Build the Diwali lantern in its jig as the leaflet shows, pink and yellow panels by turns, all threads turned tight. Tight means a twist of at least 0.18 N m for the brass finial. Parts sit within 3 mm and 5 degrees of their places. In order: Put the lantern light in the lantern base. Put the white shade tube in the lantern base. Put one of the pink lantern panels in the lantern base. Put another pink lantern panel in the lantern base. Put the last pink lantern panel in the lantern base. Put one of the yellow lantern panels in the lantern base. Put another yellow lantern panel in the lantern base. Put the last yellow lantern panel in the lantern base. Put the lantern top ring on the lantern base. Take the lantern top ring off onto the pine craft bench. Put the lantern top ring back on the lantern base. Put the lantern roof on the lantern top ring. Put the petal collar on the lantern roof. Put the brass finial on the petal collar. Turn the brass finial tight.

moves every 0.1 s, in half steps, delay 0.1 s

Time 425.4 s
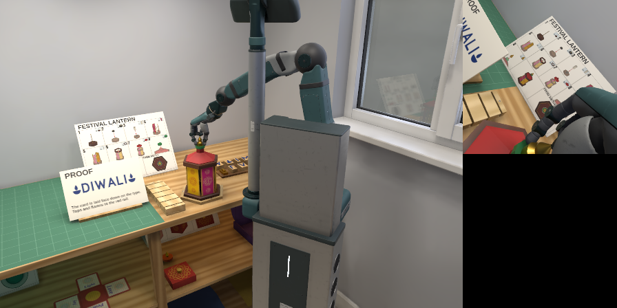C522 R466624596496600503417495555007t508531624i522561625m507544571e561536537

Rt509510497
Rt506508498i498493498
Rt504501499i500500499
Rt503495500i500506500
Rt503495500
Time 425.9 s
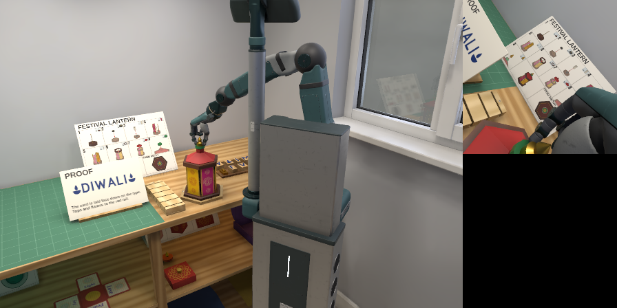C522 R466624596496600503417495555009t509529623i520564625m507544571e561536537

Rt503496500i499504500
Rt503498500i497502500
Rt504499500i497501500
Rt499500500i501500500
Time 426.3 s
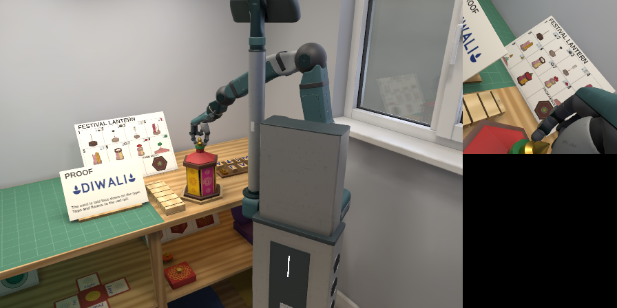C522 R467624597496600503417495556016t514525624i517569625m507544571e561536537

Rt500500501i499500500m500500501
Rt501500501i498500500m500500503
hold
Rt501489500i499511500
Rt500477500i499523500
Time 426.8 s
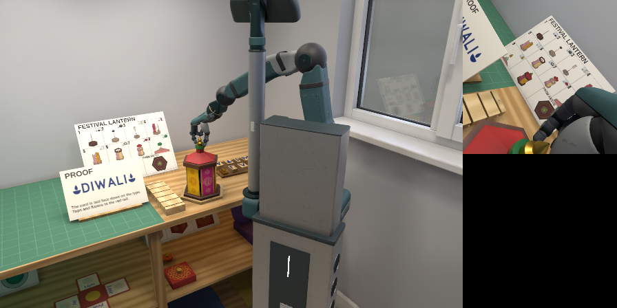C522 R467624597496600503417495556017t515524624i515569625m507544573e561536537

Rt500470500i500529500
Rt501475499i501524499
Rt501483498i501515498
Rt500492498
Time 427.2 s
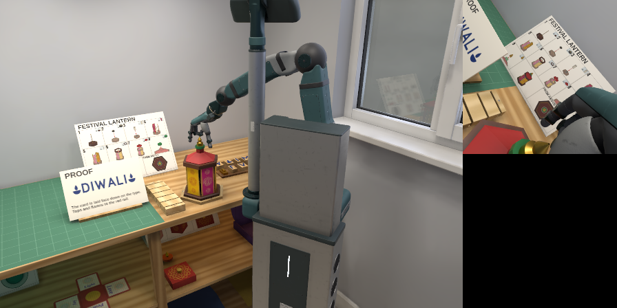C522 R467624597496600503417495556064t515493624i515602625m507544574e561536537

hold
hold
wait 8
R500490500
R500468500
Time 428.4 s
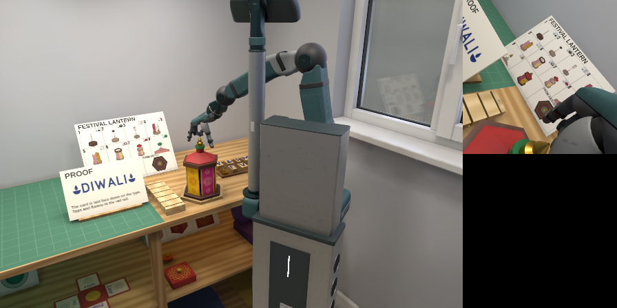C522 R467624597496600503417495556072t515488623i516605624m507544574e561536537

R502440499
R502412499
R500398500
R500394500
